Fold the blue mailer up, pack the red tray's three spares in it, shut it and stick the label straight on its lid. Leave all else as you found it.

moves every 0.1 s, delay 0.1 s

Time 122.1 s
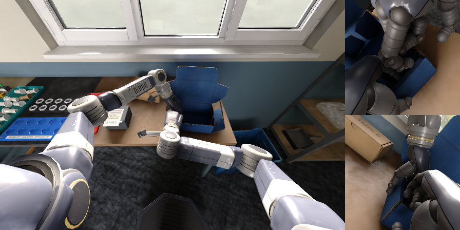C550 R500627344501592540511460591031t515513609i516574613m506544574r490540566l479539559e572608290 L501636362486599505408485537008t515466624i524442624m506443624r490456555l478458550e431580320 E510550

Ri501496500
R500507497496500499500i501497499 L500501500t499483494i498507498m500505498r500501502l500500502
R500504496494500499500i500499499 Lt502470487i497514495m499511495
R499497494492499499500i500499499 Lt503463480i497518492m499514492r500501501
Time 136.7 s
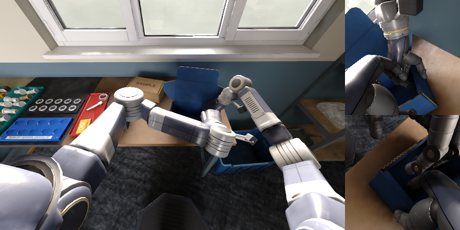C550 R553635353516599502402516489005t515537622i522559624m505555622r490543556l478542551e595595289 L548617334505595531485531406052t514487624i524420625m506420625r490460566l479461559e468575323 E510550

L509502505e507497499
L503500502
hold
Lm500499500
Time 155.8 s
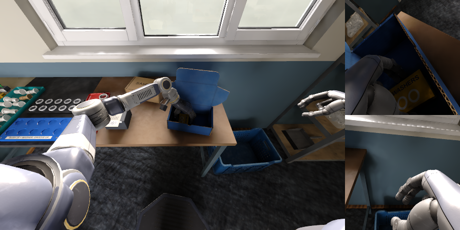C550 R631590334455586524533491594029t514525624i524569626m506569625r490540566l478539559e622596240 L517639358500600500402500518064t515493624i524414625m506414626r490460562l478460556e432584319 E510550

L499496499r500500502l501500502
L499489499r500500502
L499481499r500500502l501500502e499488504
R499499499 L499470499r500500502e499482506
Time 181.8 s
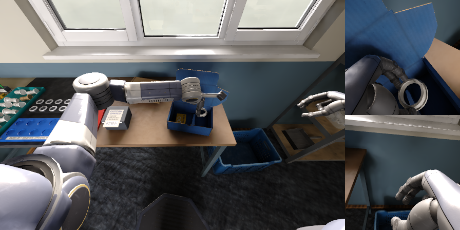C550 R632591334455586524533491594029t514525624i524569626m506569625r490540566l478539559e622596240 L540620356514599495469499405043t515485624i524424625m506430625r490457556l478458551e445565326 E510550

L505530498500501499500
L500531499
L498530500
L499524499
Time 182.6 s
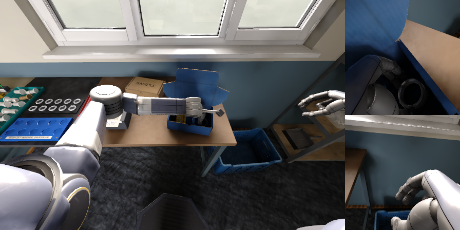C550 R632590334455586524533491594029t514525624i524569626m506569625r490540566l478539559e622596240 L542639356515599495468500405043t515485624i524424625m506430625r490457556l478458551e447574325 E510550

hold
hold
hold
hold
R498499499
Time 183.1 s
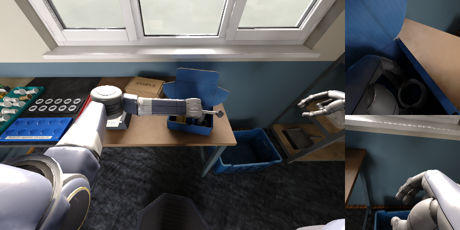C550 R632590334455586524533491594029t514525624i524569626m506569625r490540566l478539559e623596240 L542639356515599495469500405043t515485624i524424625m506430625r490457556l478458551e447574325 E510550

Lt502485498i499508499m500505499
hold
hold
Lt501492499i499504499m500502499
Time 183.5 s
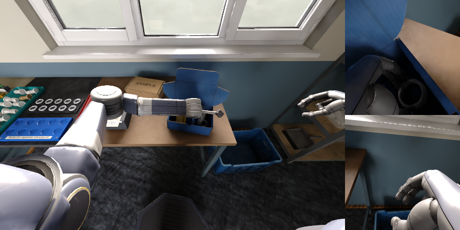C550 R631590334455586524533491594029t514525624i524569626m506569625r490540566l478539559e622596240 L542639356515599495469500405043t516485624i524424626m506430625r490457556l478458551e447574325 E510550

Lt499500500i500501500m500501500
Lt499502500i500499500m500498500
Lt500503500i500497500m500497500
Lt500503500i500496500m500496500
Lt500504500i500495500m500490500r500501502l500501501
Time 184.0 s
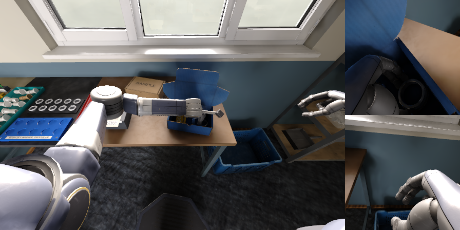C550 R631590334455586524533491594029t514525624i524569626m506569625r490540566l478539559e622596240 L542639355515599495469500405049t515488624i524421626m506427625r490457556l478458551e447574325 E510550

Lt500501500r500500504l501503503
Li499498500r500501504l500501504
Li499500500r500503504l500501503
Lt500499500r500503504l501501506
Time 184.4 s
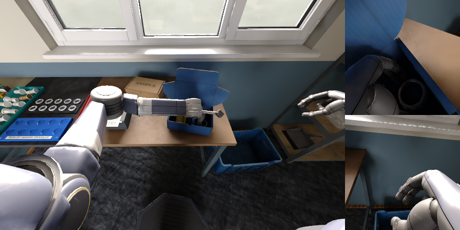C550 R631590334455586524533491594029t514525624i524569626m506569625r490540566l478539559e622596240 L542639355515599495469500405056t515489624i524418626m506419625r490458560l478460554e447574325 E510550

L499498500r500501504
L499497500r500500504
L499492499m500500501r500500502
L499483499r500500502
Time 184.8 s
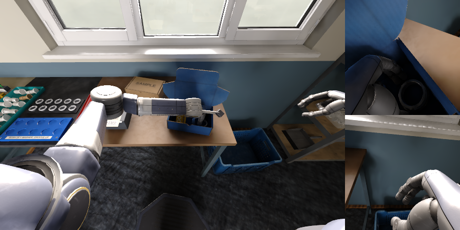C550 R631590334455586524533491594029t514525624i524569626m506569625r490540566l478539559e622596240 L542638356515599495469500405055t515489624i524418626m506419625r490460565l479461559e447574325 E510550

L499472499
L499461499e498478503
L494456499500500499500e492477502
L487456499500499498500e483480500
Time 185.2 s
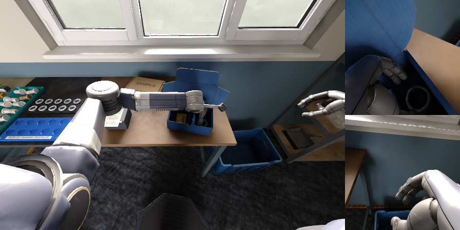C550 R631590334455586524533491594029t514525624i524569626m506569625r490540566l478539559e622596240 L542625355515599495469500405055t515489624i524418626m506418626r490460566l479461559e445566326 E510550

R498498499 L474460499499497495500e472483497
L460466498498495492500
L449471497497494490500
L445474497497494490500e441501478
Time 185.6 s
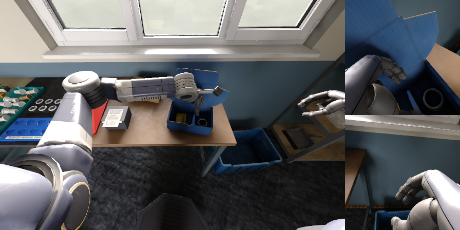C550 R631590334455586524533491594029t514525624i524569626m506569625r490540566l478539559e622595240 L529609355524597494474501403055t515489624i524418626m506419626r490460566l479461559e426562321 E510550

L451479497497494491500e450502476
L464484498497496493500e463503479
L479490499498498496500
L492497499
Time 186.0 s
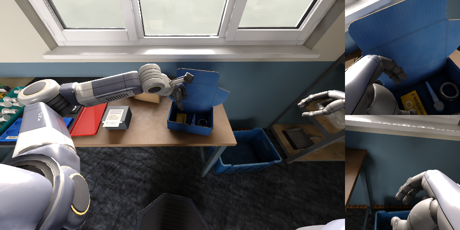C550 R632590334455586524533491594029t514525624i524569626m506569625r490540566l478539559e623596240 L511601354536593493481500402055t515489624i524418626m506419626r490460566l479461559e410563313 E510550

hold
hold
hold
hold
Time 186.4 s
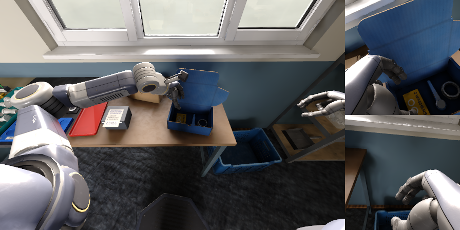C550 R631590334455586524533491594029t514525624i524569626m506569625r490540566l478539559e623596240 L510600354537593493482500402055t515489624i524418626m506419626r490460566l479461559e410563312 E510550

R499499499
L498500499
hold
L498500499
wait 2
B499501500
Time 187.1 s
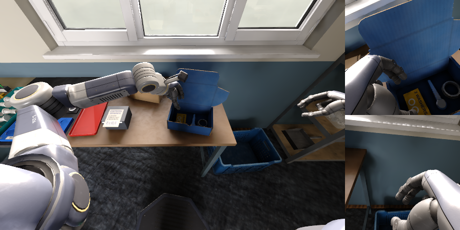C550 R632590334455586524533491594029t514525624i524569626m506569625r490540566l478539559e623596240 L510600354537593493482500402055t515489624i524418626m506419626r490460566l479461559e409563312 E510550

B494506504
B484516511
B474527518
B465535523
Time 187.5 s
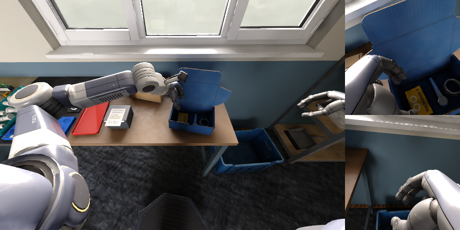C550 R631591334455586523533492594029t514525624i524569626m506569625r490540566l478539559e618596238 L509601353536593493482499402055t515489624i524418626m506419626r490460566l479461559e404563308 E510550

B461539526
L499499499 B461539526
B465535523
B473527518
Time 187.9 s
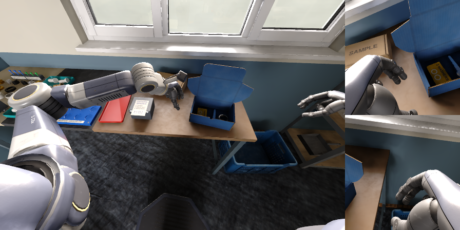C550 R632590334456586524533491594029t514525624i524569626m506569625r490540566l478539559e622596240 L510600354537593493482500402055t515489624i524418626m506419626r490460566l479461559e408563311 E510550

B483517512
hold
hold
hold
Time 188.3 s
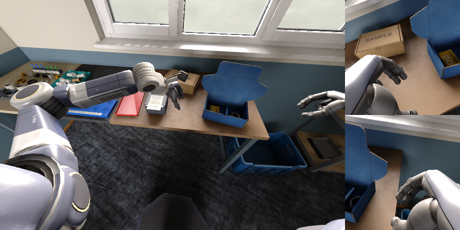C549 R632590335456587524533491594029t514525624i524569626m506569625r490540566l478539559e624596241 L511600354537593493482500402055t515489624i524418626m506419626r490460566l479461559e411563313 E510550

hold
hold
hold
hold
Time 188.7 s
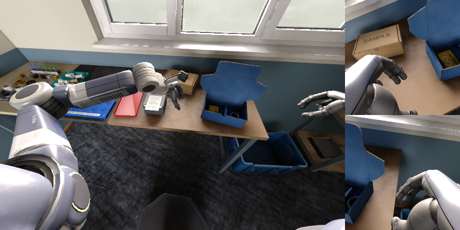C550 R631590334455586524533491594029t514525624i524569626m506569625r490540566l478539559e623596240 L510600354537593493482500402055t515489624i524418626m506419626r490460566l479461559e409563312 E510550

hold
hold
hold
hold
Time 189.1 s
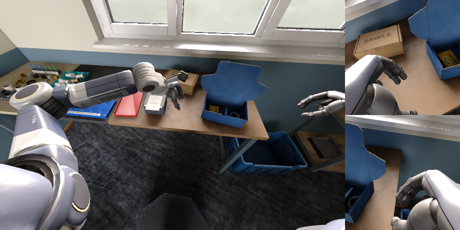C550 R632591334455586524533491594029t514525624i524569626m506569625r490540566l478539559e622596240 L510600354537593493482500402055t515489624i524418626m506419626r490460566l479461559e409563312 E510550

Lt500503501i499496501m499506498
Lt500510501i497488501m499519487
Lt500518500i495481500m499532470
Lt500520498i494481497m500530457
Li494488497m501518466
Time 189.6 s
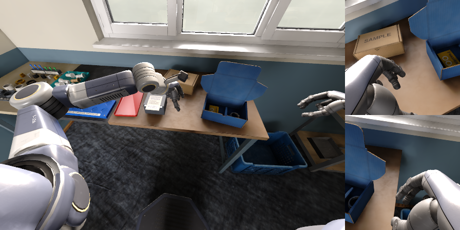C550 R632590334455586524533491594029t514525624i524569626m506569625r490540566l478539559e623596240 L510600354537593493482500402063t515502625i520403626m505445605r490460566l479461559e409563312 E510550

hold
Lm501502493
Lm500500495
Ri500501500
